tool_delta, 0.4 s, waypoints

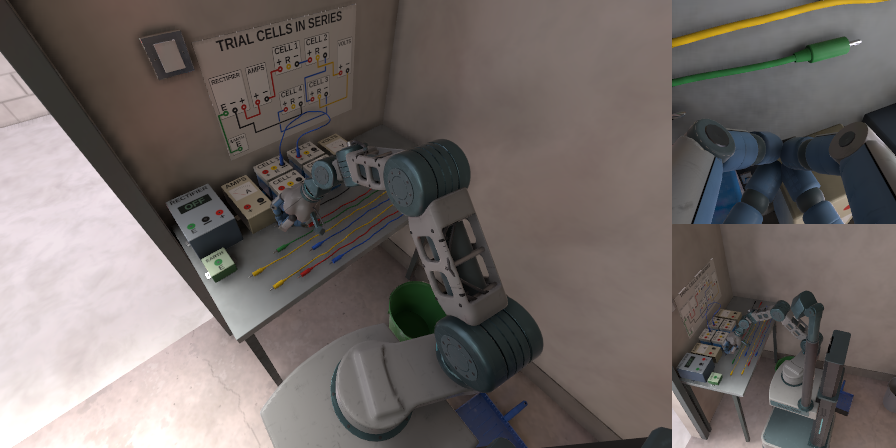R -155 651 562, -55 82 14, -80 -57 17, 5, tips 0 -14 156, 9 0 154, 0 9 154, -13 0 156. Base. Head -34 50. Camera 697, 0 77 64, 100 0 0

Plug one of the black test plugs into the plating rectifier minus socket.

R566540480496493471495t500513492i485500491m500483490r520500487 B500500500
